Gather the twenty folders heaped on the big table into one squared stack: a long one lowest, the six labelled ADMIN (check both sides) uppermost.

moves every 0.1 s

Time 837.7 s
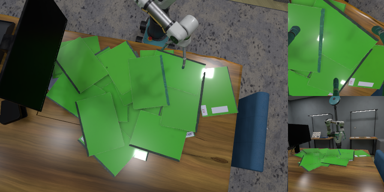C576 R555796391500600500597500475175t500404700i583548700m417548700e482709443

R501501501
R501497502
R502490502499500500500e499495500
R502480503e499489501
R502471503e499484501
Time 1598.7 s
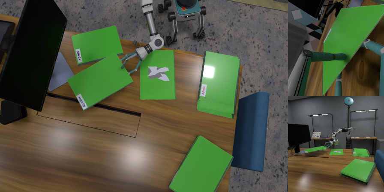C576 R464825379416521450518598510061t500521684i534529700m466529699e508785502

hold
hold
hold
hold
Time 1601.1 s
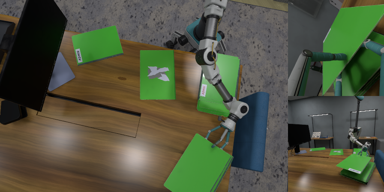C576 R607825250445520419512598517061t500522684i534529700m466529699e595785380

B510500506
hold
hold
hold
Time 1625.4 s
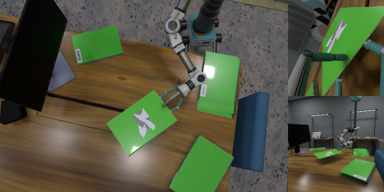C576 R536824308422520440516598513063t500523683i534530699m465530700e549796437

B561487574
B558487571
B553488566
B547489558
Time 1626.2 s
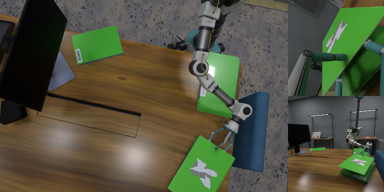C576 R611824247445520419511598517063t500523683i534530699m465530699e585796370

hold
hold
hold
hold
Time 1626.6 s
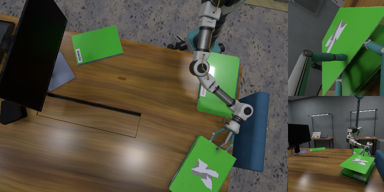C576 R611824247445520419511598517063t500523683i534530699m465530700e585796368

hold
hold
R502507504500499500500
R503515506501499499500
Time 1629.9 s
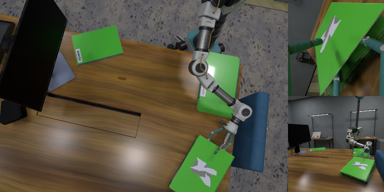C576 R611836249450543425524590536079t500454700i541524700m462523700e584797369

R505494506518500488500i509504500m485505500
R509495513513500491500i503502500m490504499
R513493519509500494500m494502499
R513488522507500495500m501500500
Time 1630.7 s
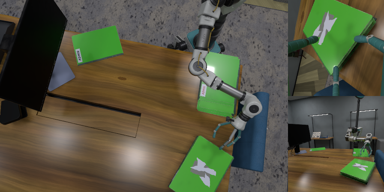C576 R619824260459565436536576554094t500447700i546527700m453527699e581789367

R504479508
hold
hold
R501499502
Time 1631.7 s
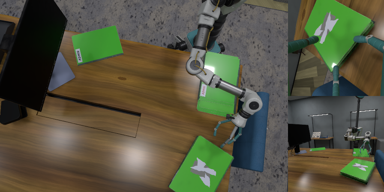C576 R617820263464566434532575558088t500450700i544526700m456525700e573787369

R452496537496469501500t500511500i490494500m510494500
R449496541495465501500t500505499i494496499m506496499
R448495543495464501500t500516497i480488496m520488496
R449494543495463501500t500503499i497498499m503498499
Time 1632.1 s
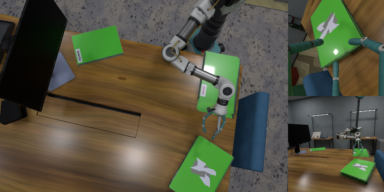C576 R601819274490561422508579561059t500463699i531518699m469518699e537780387

R449494542495463500500t500498501i502501501m497502501
R449494541495462499500
R448494540495462498500
R446495540495462498500i501501500
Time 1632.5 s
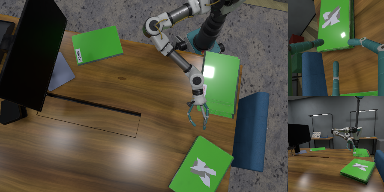C576 R587817287524557421483582554064t500461700i533519700m467519700e514755415

R445495539495463497500
R444494537495463496500e502442524
R445493536495463496500
R447493536496463496500
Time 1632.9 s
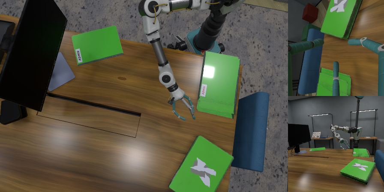C576 R570815300557551435466586538064t500461700i533519700m467519700e512736427

R451494535496463496500
R457496532498468496500
R467498527499474496500
R480499518500484497500
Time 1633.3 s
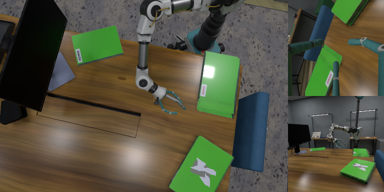C576 R556813311579546459458589521064t500461700i533519700m467519700e514737422

R491499511
R498499506500497500500
R501499503
hold
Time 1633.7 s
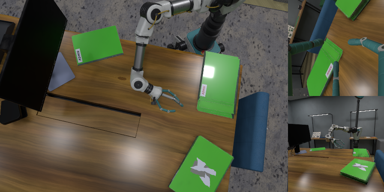C576 R554813314582546465458589518064t500461700i533519700m467519700e514739420

hold
B500500498
B498498491
B496496480
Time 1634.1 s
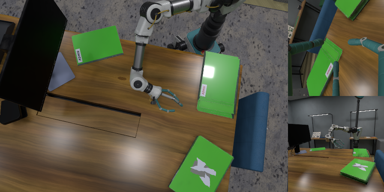C576 R552813315581546464458589518064t500461700i533519700m467519700e513739422

B494494470
B492492461
B490491452
B488490443
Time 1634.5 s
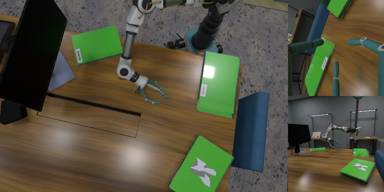C576 R528813329577546455460589523064t500461700i533519700m467519700e502739439

B487489436
B486488431
B485487427
B484487424
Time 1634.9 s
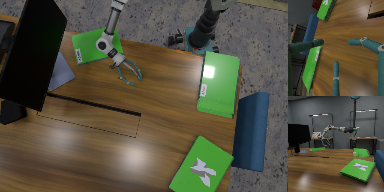C576 R489813359566546440466589531064t500461700i533519700m467519700e487739473

B484486422
B484486421
B484486423
B484487426
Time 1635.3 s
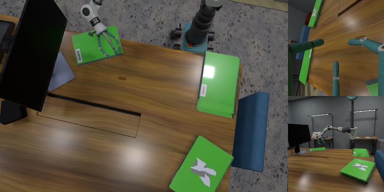C576 R454813404549546426474589538064t500461700i533519700m467519700e479739515

B485488429
B487489434
B488490441
B490491449
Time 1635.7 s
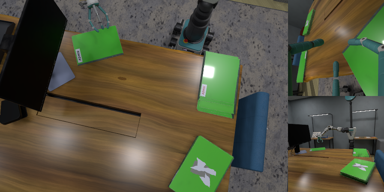C576 R434812447533546417483589542064t500461700i533519700m467519700e481738551

B491492457
B493493466
B495495476
B498498486
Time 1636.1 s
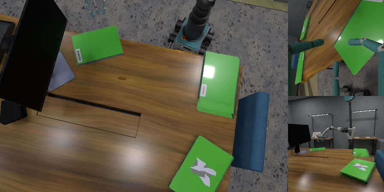C576 R426812472524545414487589544064t500461700i533519700m467519700e484738570

hold
hold
hold
hold
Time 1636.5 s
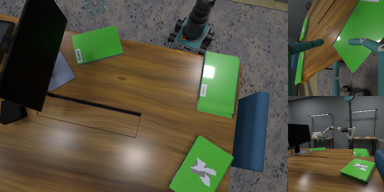C576 R426812474523546414488589544064t500461700i533519700m467519700e485738571

hold
R501514501
R502528502
R502548503
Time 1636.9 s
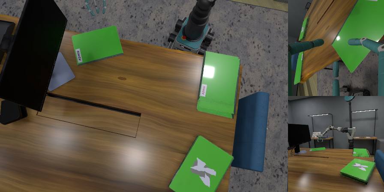C576 R426816474524546414488589544064t500461700i533519700m467519700e484741570

R502561504
R502567504498500499500
R502567503495500499500
R502561503492500498500
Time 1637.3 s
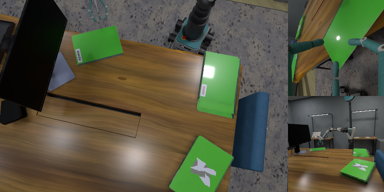C576 R426837475524543413489590542064t500461700i533519700m467519700e480755567

R503554501489500497500
R504542496489500497500
R505531489490500498500
R506518483
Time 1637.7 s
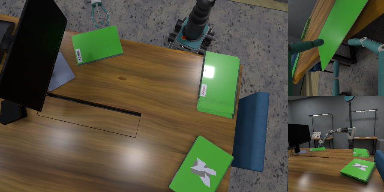C576 R427852473526532409492595530064t500461700i533519700m467519700e479774562

R508508479
R508501477
R509499477
R508497480
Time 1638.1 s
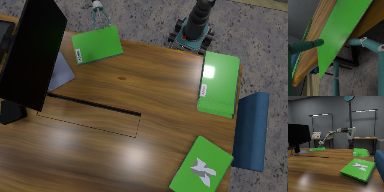C576 R429854466526529408492596528064t500461700i533519700m467519700e479777560

R506494483
R504491490
R503489495
hold
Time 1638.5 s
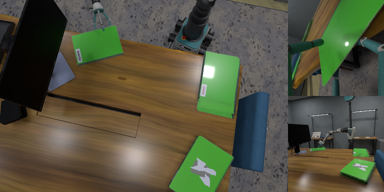C576 R430851462526529408492596528064t500461700i533519700m467519700e479775560

R502495500
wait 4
Ri501499500
R502499501
hold
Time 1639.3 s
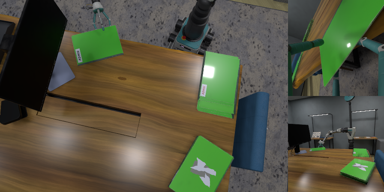C576 R430850461526529408492596528065t500461700i534519700m466520700e479774560

hold
hold
Rt500514500
hold
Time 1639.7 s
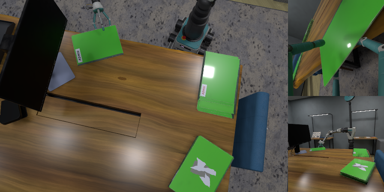C576 R430850462526529408492596528060t500469700i534519700m466520700e479774561

Rt500522495
Rt500521494
Rt500521493
Rt500518494
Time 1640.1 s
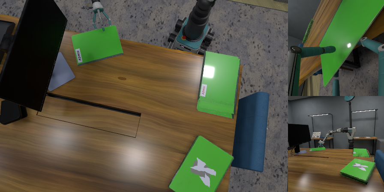C576 R430850462526529408492596528042t500495693i534519700m466520700e479774561

Rt500516495
Rt500514495
Rt500513496
Rt500513495
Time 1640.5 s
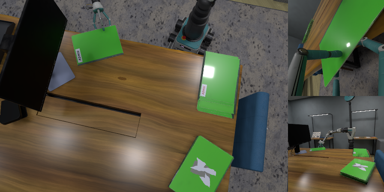C576 R430850462526529408492596528048t500511688i534521700m467521700e479774561

Rt500513495
Rt500514493
Rt500516491
R502500501t500517489
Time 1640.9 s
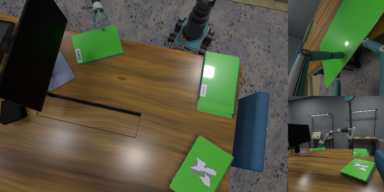C576 R430850461526529408492596528054t500517687i534524700m466525700e479774561

R503496501t500518488
R503488501t500518488i499494500
R511479499499500500500
R523472496498500499500
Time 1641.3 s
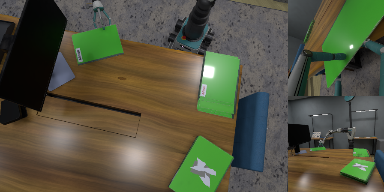C576 R432846461526529408492596528060t500521684i535528700m466528700e479771562

R535469492497500499500
R543467489496500499500
R542466480496500499500t500511494
R534465466496499499500t500513493
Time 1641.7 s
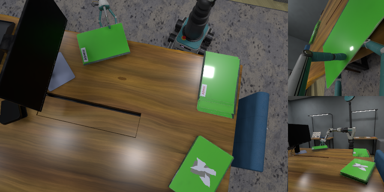C576 R445835456526525407494597524061t500521685i534529700m466528700e480756567

R523463451t500514492
R512463439497499500500t500516489
R506464433497499500500t500517487
R503466430t500517487
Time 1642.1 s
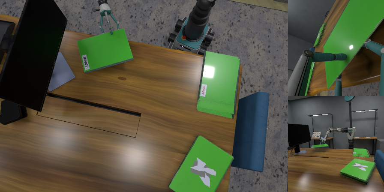C576 R449822436528522406494598521063t500523684i534530700m466529700e480757565

R502473427498500500500
R502484425498500500500
R502498425
R501510427499500500500e493555444
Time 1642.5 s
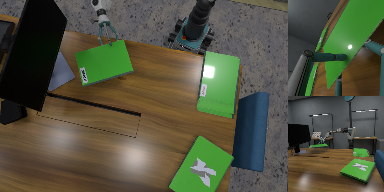C576 R449818411528521406494598520064t500523684i534531700m466530700e477775555

R502516435e496543444
R503516448
R503511466
R502506483
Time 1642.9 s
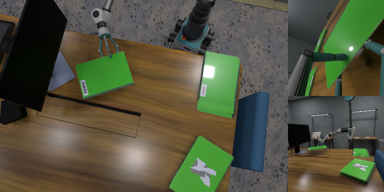C576 R450823394529521406494598520064t500523684i534531700m466530700e476787539

hold
hold
hold
hold
R502500501 B504502506
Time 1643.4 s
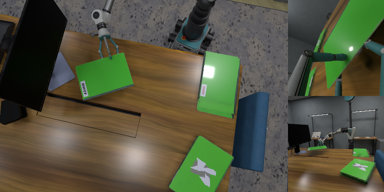C576 R450823393528521406494598520064t500523684i534531700m466530700e476788537

B511505517
B519508529
B526511540
B533514551
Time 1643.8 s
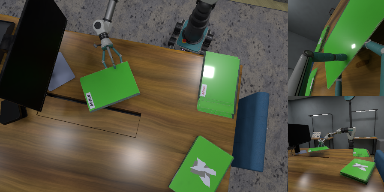C576 R460823372536521409493598519064t500523684i534531700m466530700e474788517

B538516560
B542518566
B545520571
B547522575
